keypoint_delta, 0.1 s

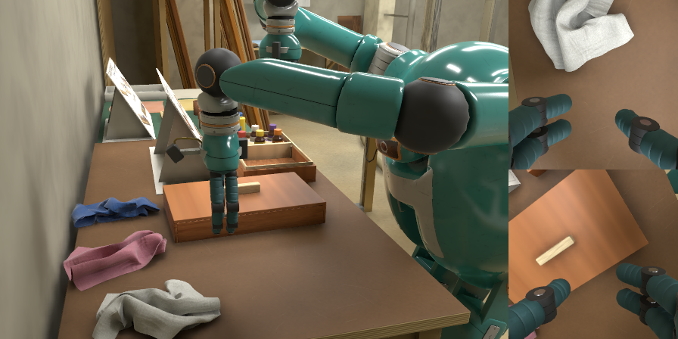R 54 232 1059, 0 100 1, 97 0 -26, 37, tips 0 -27 146, 12 27 147, -12 27 147. L -52 349 725, -1 100 0, -18 0 98, 35, tips 0 27 146, 12 -25 147, -12 -25 147. Base. Camera 502, 0 34 94, 100 0 0

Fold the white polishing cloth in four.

R500500500496501501505500499t500500500i500500500m500500500 L470518510501501493494501501t500500500i500500500m500500500
